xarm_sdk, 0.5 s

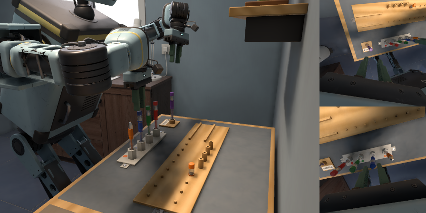R 344 -36 165, 0 0 -100, 0 -100 0, 26. L 360 272 283, 0 -25 -97, -39 -89 23, 26. Base. Camera 742 -757 414, -39 87 -30, 92 40 -2
right.set_servo_cartesian([343.8, -35.9, 164.8, -180.0, 0.2, -0.2])
right.set_gripper_position(198)
left.set_servo_cartesian([359.8, 272.3, 282.8, 166.8, -5.7, -22.5])
left.set_gripper_position(204)
base.move(0.0, 0.0, 0.0)

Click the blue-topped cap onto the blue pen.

right.set_servo_cartesian([343.9, -35.8, 164.6, -180.0, 0.3, -0.1])
right.set_gripper_position(0)
left.set_servo_cartesian([360.1, 272.1, 282.8, 166.8, -5.7, -22.5])
